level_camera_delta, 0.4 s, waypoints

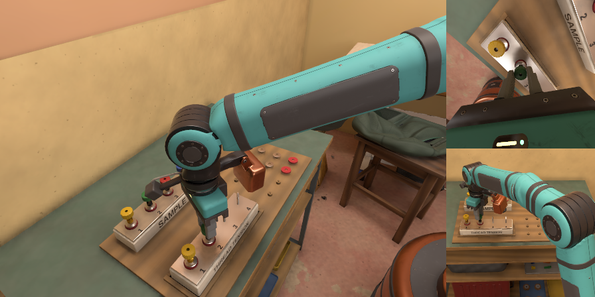R -54 457 351, 0 100 0, -50 0 87, 25. Camera 1279, -3 59 81, 100 4 0

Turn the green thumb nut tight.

R501499500500501500513
